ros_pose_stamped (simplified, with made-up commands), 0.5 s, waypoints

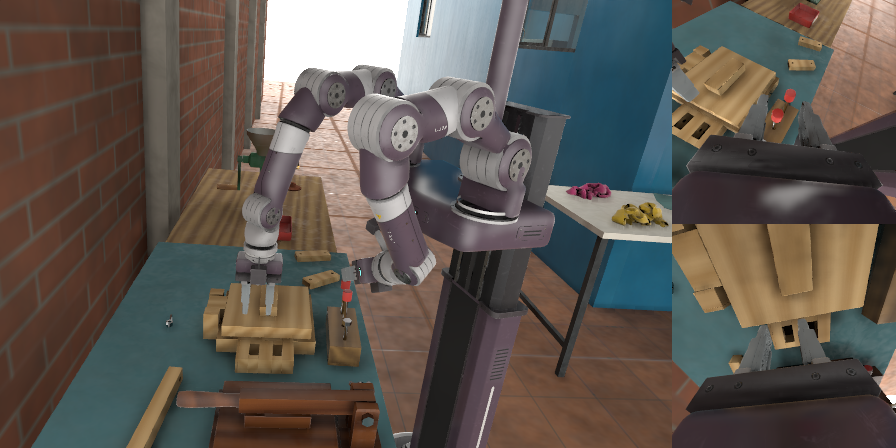R 455 2 112, 0 0 -100, -96 27 0, 39. L 245 45 201, 6 -86 -51, -100 -8 1, 44. Base. Camera 687 936 683, -37 -86 -35, -93 35 10
right_pose: {position: {x: 0.4547, y: 0.0018, z: 0.1125}, orientation: {x: 0.603, y: -0.797, z: 0.001, w: 0.001}}
right_gripper: {position: 0.0388}
left_pose: {position: {x: 0.2449, y: 0.0450, z: 0.2006}, orientation: {x: 0.641, y: -0.588, z: 0.360, w: 0.338}}
left_gripper: {position: 0.0439}
base: {forward: 0.0000, left: 0.0000, turn_left: 0.000}

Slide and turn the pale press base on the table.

right_pose: {position: {x: 0.4446, y: 0.0509, z: 0.0762}, orientation: {x: 0.603, y: -0.797, z: 0.003, w: -0.002}}
left_pose: {position: {x: 0.2452, y: 0.0454, z: 0.2005}, orientation: {x: 0.641, y: -0.588, z: 0.360, w: 0.338}}
base: {forward: 0.0001, left: 0.0001, turn_left: 0.000}
